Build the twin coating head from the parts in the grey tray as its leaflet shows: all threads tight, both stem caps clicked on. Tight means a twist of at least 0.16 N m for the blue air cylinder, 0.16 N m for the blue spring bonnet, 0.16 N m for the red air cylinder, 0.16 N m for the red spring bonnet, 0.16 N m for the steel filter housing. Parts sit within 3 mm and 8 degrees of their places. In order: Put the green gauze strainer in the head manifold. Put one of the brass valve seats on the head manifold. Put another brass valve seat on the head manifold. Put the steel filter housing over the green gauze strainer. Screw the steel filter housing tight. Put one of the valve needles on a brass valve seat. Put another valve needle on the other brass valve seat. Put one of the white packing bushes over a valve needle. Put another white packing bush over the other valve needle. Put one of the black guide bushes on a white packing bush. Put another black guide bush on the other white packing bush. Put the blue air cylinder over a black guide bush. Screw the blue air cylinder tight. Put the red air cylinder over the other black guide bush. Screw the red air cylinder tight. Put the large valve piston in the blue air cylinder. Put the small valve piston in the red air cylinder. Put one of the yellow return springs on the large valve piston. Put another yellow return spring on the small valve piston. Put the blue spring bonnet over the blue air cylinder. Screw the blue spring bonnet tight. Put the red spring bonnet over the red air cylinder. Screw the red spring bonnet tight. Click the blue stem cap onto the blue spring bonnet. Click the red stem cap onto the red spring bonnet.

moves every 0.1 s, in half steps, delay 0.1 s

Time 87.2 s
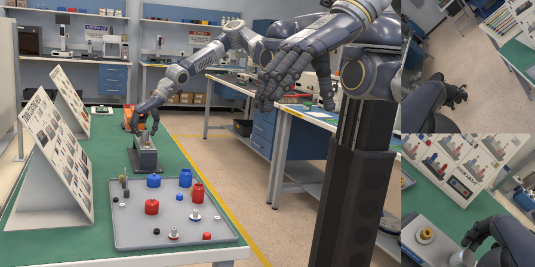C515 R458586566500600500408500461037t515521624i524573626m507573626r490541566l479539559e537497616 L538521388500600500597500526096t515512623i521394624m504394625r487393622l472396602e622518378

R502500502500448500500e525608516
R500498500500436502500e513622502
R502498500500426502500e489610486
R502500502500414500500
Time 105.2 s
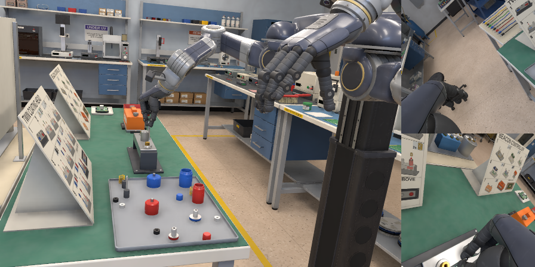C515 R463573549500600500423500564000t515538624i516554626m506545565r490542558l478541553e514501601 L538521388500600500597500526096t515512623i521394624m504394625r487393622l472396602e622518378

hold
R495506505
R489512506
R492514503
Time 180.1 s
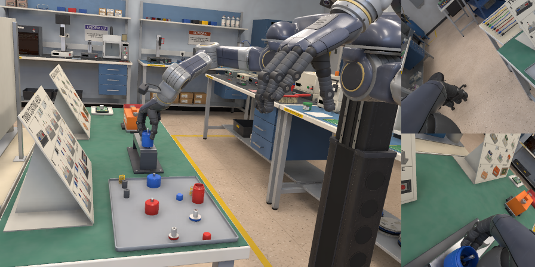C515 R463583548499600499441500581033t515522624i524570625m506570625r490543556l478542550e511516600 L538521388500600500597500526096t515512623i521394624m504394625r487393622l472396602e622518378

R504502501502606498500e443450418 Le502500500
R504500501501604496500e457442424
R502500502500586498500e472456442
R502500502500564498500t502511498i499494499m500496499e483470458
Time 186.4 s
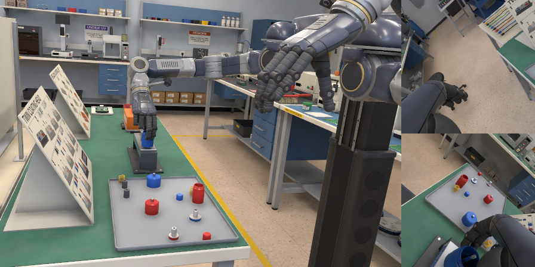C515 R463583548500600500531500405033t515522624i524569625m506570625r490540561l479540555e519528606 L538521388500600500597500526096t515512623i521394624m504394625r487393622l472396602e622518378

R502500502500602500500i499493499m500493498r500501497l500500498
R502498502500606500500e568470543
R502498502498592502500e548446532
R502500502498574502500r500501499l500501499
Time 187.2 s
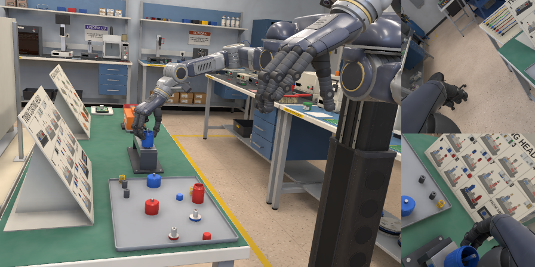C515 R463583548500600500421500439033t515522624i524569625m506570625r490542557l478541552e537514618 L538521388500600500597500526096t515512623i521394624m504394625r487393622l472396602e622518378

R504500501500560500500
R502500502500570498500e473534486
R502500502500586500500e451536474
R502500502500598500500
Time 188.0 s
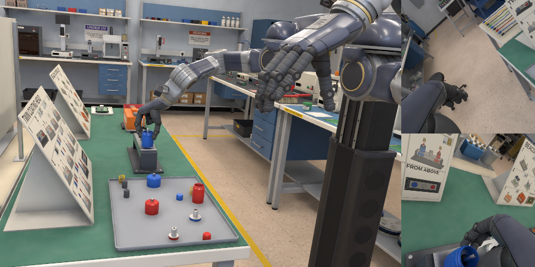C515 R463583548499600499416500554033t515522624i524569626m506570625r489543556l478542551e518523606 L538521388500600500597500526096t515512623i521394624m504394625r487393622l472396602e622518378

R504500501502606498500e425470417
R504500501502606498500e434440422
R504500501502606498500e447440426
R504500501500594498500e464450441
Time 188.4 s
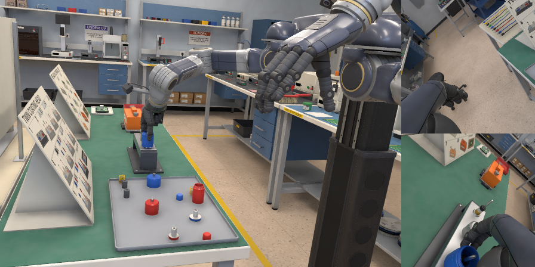C515 R463583548499600500479500598033t515522624i524569625m506570625r489543556l478542551e503519590 L538521388500600500597500526096t515512623i521394624m504394625r487393622l472396602e622518378

R504500501500574498500e478460457 Le500498500
R502498502500548500500t501507499i499496499m500496499e487472472
R502498500500522500500t499500500i500500501m500500501e493482483
Rt500499500i500502500m500502500
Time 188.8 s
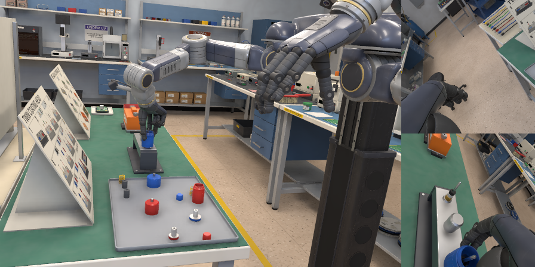C515 R463583548500600500534500594033t515522624i524569626m506570625r489543556l478542551e498510580 L538521388500600500597500526096t515512623i521394624m504394625r487393622l472396602e622518378

Rt500498500i500503500m500503500e499490496
R502500502498496500500t500496500i500504499m500504499e499480494
R502498502500494500500t500495500i500507500m500505500r500499502l500499501e499478492
R502498502500484500500t500497500i500505500r501497503l501498505e501476496
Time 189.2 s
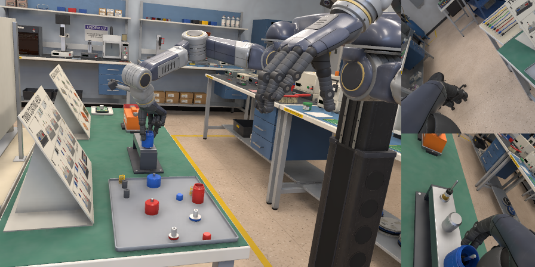C515 R463583548500600500536500593039t515519624i524573626m507574625r489543556l478542551e498507579 L538521388500600500597500526096t515512623i521394624m504394625r487393622l472396602e623518378

R502500502500466500500r500498506l500499503
R500500502500440500500r500499504l501498505e510468510
R501498504500416500500r500500503l501499504
R502498502500402500500r500500502
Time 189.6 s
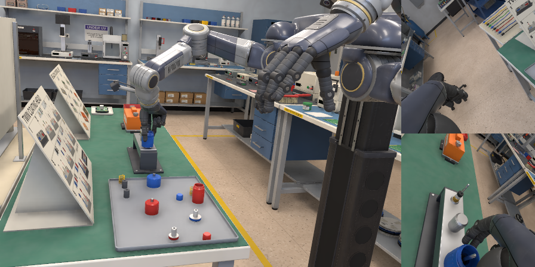C515 R463584548500600500510500599047t515516624i524578626m507577626r490540561l478540555e499501579 L538521388500600500597500526096t515512623i521394624m504394625r487393622l472396602e622518378

R504500501500396500500r500500502
R502500502498396500500r500500502l500500502e547500573
R502500502498396500500r500500502e560526589
R500498502498398500500r500500502e572524591
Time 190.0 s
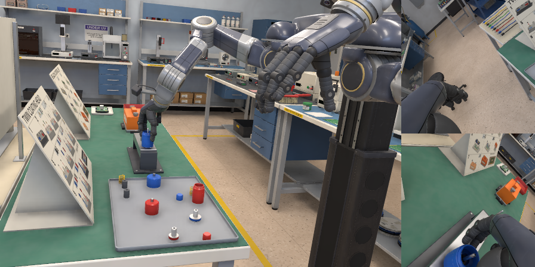C515 R463584548500600500438500579047t515516624i524578626m507577626r490540564l479539559e506496591 L538521388500600500597500526096t515512623i521394624m504394625r487393622l472396602e622518378

R500498502498398500500
R502498502498402502500
R502498502498414502500e567494545
R500500500500424500500e550494532
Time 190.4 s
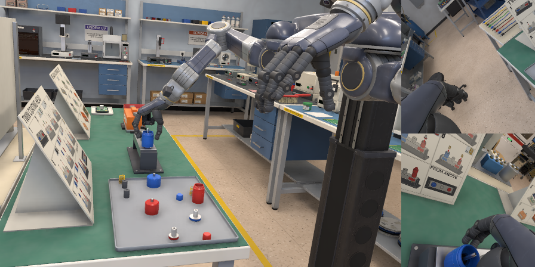C515 R463583548500600500401500514047t515516624i524578626m507577626r490540566l479539560e522498608 L538521388500600500597500526096t515512623i521394624m504394625r487393622l472396602e622518378

R500500502498436500500e536496520
R498498502498448500500e522490510
R499498504498454500500e515492506
R500498502498454500500e509498503
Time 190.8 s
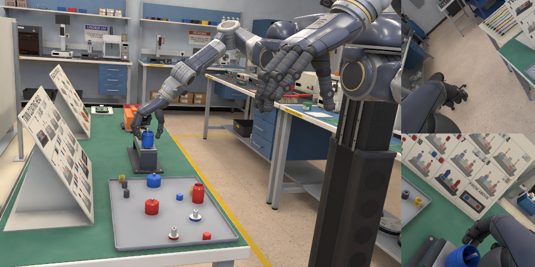C515 R463584548500600501406501465047t515516624i524578626m507577626r490540566l479539560e530496613 L538521388500600500597500526096t515512623i521394624m504394625r487393622l472396602e622518378

R500498502500454500500
R500498502500452502500e518566523
R502498500500448500500e523610528
R502500502500446500500e515614516
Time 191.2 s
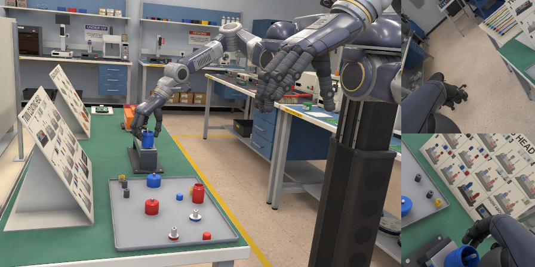C515 R463583548500600500424500435047t515516624i524578626m507577626r490540566l479539560e534501615 L538521388500600500597500526096t515512623i521394624m504394625r487393622l472396602e622518378

R502500502498442500500e504610499
R502498500500424500500e481602481
R502500500500404502500
R502502500500396500500e427524454
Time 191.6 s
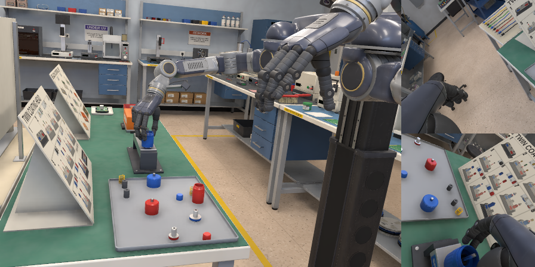C515 R463583548500600500461500408047t515516624i524578626m507577626r490540566l479539560e534525616 L538521388500600500597500526096t515512623i521394624m504394625r487393622l472396602e622518378

R500500500500400500500
R500498500502418502500
R502498500502442500500e449484462
R502496502502470500500
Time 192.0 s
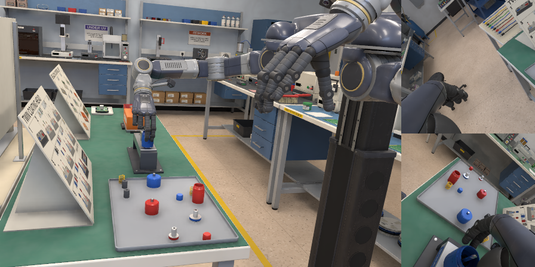C515 R463584548500600499531499405047t515516624i524578626m507577626r490540566l479539560e520528606 L537521388500600500597500526096t515512623i521394624m504394625r487393622l472396602e622518378

hold
hold
hold
Rt500505500i500494500m500494500
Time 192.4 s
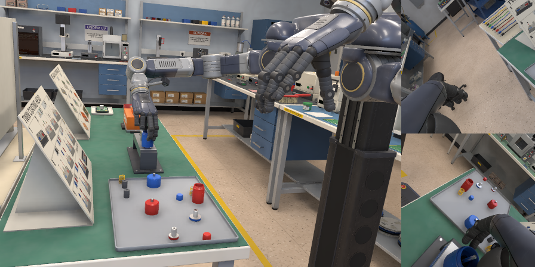C515 R463583548500600500543500410047t515516624i524578626m507577626r490540566l479539560e516526603 L538521388500600500597500526096t515512623i521394624m504394625r487393622l472396602e622518378

hold
Rt500505500i500494500m500494500
Rt500504500i500494500m500494500
Rt500499500i500494500m500494500
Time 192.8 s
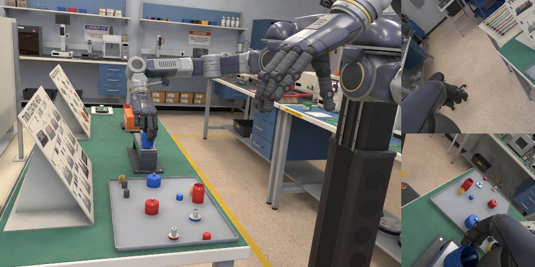C515 R463583548500600500543500410037t515520624i524572626m507572626r490540566l479539560e516526603 L538521388500600500597500526096t515512623i521394624m504394625r487393622l472396602e622518378

Rt500502499i499498499m500498499
Rt501509498i499496498m500497498r500501498l500500498
Rt501515497i499495498m500495497r500500497l501500497
R502500502500504500500t501515498i499493499m499494498r500500497
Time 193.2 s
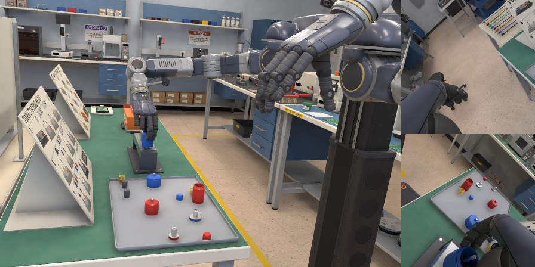C515 R463583548500600500543500410035t515520624i524570625m507570625r490540565l478539559e516526603 L538521388500600500597500526096t515512623i521394624m504394625r487393622l472396602e622518378

R502498502500524500500m499493498r500500497l501501497
R502498502500548500500r500500497
R502500502500574502500t502513497i499492498m500493498r500500497l500500498e558506543
R502500502500596502500r500500497l500500498
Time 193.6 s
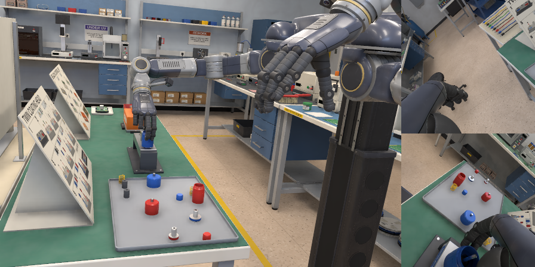C515 R463583548500600500526500403033t514522624i524570626m506570625r490540561l479540556e520528607 L538521388500600500597500526096t515512623i521394624m504394625r487393622l472396602e622518378

R502500502500604500500e575490546
R502500502498600500500r500501497l500501498e557456537
R502500502498584502500
R502500502500570500500
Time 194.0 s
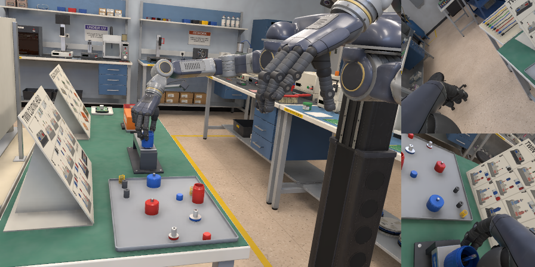C515 R463583548500600501455501411033t514522624i524570625m506570625r490540558l479540553e535523616 L538521388500600500596500526096t515512623i521394624m504394625r487393622l472396602e622518378

R502500502500562500500r500501499l500501498e500434500
R502500502500560500500
R504500501500558500500
R504502501500558500500r499502499
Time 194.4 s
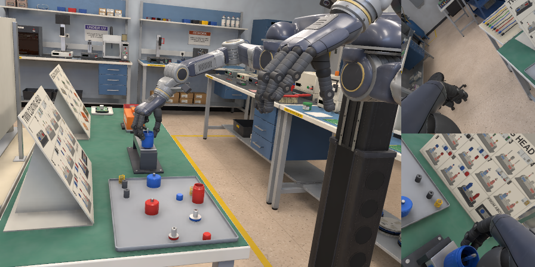C515 R463583548500600500418500443033t514522624i524570625m506570625r490542556l478542551e536510618 L538521388500600500597500526096t515512623i521394624m504394625r487393622l472396602e622518378

R502502502500562500500e478518490
R502500502502574500500
R502500502502588500500
R502500502500600500500e427544454
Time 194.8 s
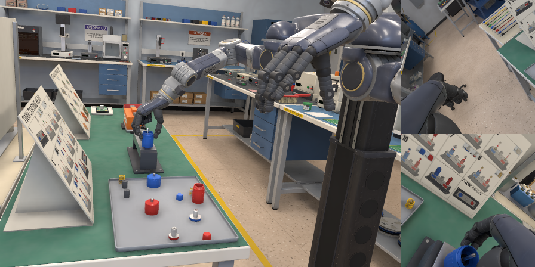C515 R463583548500600500401500487033t514522624i524570625m506570625r490543556l478542551e532513616 L538521388500600500597500526096t515512623i521394624m504394625r487393622l472396602e622518378

R502500502500606500500
R502500502502606500500e412536426
R502500502502606498500
R502500502502606498500e427516419
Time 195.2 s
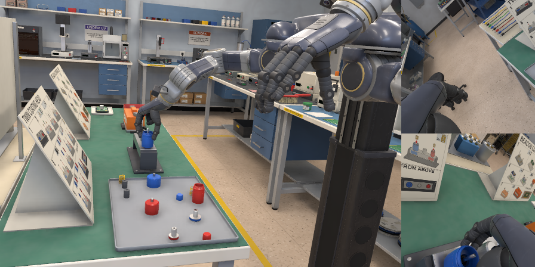C515 R463583548499600499419500559033t514522624i524570625m506569625r490543556l478542551e517522605 L538521388500600500597500526096t515512623i521394624m504394625r487393622l472396602e622518378

R504502501502606498500e432472422
R504500501502606498500e438448421
R504500499502606498500e451442429 Le500500500
R502500500500590498500e466450443 Le502500500
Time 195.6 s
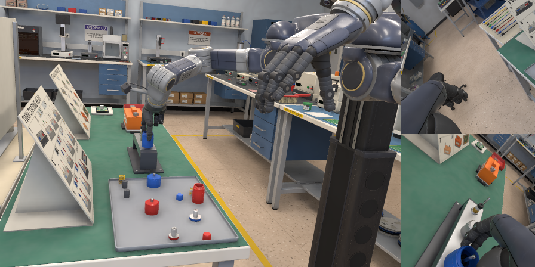C515 R463584548499600500484500599033t514521624i524569625m506569625r490543556l478542551e503519589 L538521388500600500597500526096t515512623i521394624m504394625r487393622l472396602e622518378

R502500500500566498500t503512498i499494499m500495498e479464459 Le500496500
R504498499500540498500t502505499i500498499m500498499e487474472
R502500500500518498500t500499500i500501500m500501500
Rt500498500i500502500m500502500e496490490
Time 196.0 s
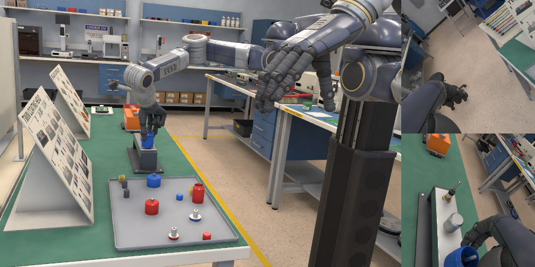C515 R463584548499600501535500594034t514521624i524570625m506570625r490543556l478542551e498510580 L538521388500600500597500526096t515512623i521394624m504394625r487393622l472396602e623517378

R502500502498498498500t500497500i500503500m500502500e499484496
R502498502498496498500t500496500i500504500m500503500e499480494
R502498502500494500500t501496500i500505500m500506500r500498504l500499503e499480492
R502498500500478500500t501498500m500505500r500499503e501472494
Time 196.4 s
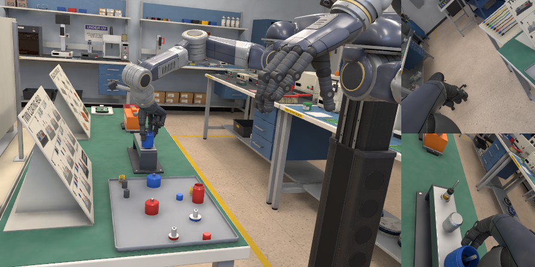C515 R463584548500600500535500593040t514518624i524574625m506573625r490543556l478542551e498507579 L538521388500600500597500526096t515512623i521394624m504394625r487393622l472396602e623517378

R502498502500458500500r500498507l501498506
R502498502500434500500r500500504l501499503e511472514
R503500504500410500500r500500504l500500503
R502500502500398500500r500500502l500500502
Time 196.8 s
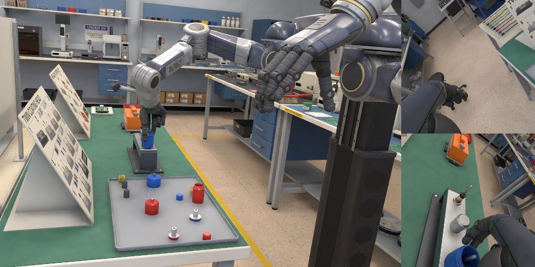C515 R463584548500600500505500600046t515516624i524577625m506578625r490541562l478540556e499501580 L538521388500600500597500526096t515512623i521394624m504394625r487393622l472396602e623517378

R504500501500396500500r500500502e538484558
R502498502500398500500e550504577
R502500502498398500500r500500501l501500501e564524588
R502500502498396500500r500499501
